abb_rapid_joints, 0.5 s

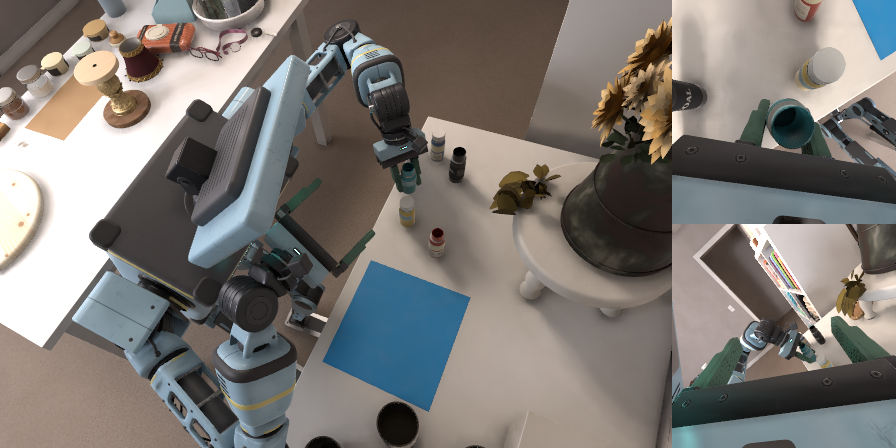R joints 106 22 -35 129 -109 60 55, 381 40 354, 27 96 -7, 87 -27 -41, 110. L joints 109 88 -63 137 -81 77 7, 388 313 70, 31 -28 -91, -69 -73 -1, 36. Torso joints 384. Camera 627 -276 993, -33 39 -86, 89 43 -14
T_ROB_R: MoveAbsJ [106.3,22.0,-35.1,129.3,-108.6,60.0,54.5], vmax, fine, tool0;
T_ROB_R: g_MoveTo 110.0;
T_ROB_L: MoveAbsJ [108.7,87.6,-63.4,136.8,-81.2,77.1,6.7], vmax, fine, tool0;
T_ROB_L: g_MoveTo 35.8;
Set_torso [384.0];

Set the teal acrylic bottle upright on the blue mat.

T_ROB_R: MoveAbsJ [106.3,22.0,-35.0,129.3,-108.6,59.9,54.4], vmax, fine, tool0;
T_ROB_L: MoveAbsJ [122.8,74.8,-62.3,133.0,-74.6,88.0,18.1], vmax, fine, tool0;
T_ROB_L: g_MoveTo 31.4;
